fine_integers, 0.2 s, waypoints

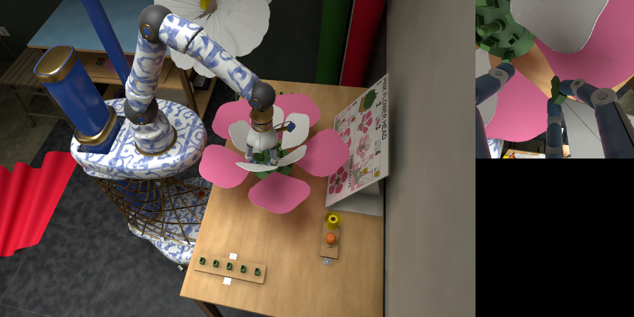R 483 -102 1007, -1 -15 -99, 1 -99 15, 44, tips 0 -60 146, 13 7 147, -14 7 147. Base. Camera 635 -702 1933, -21 53 -82, 97 21 -11
48348,-10185,100659,29914,175,-105,4431,0,-6006,14636,1317,703,14707,-1379,701,14730,0,0,0

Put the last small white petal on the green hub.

48082,-5731,98940,29618,-2820,-203,2903,0,-5953,14649,51,613,14197,-89,529,14210,4,10,1
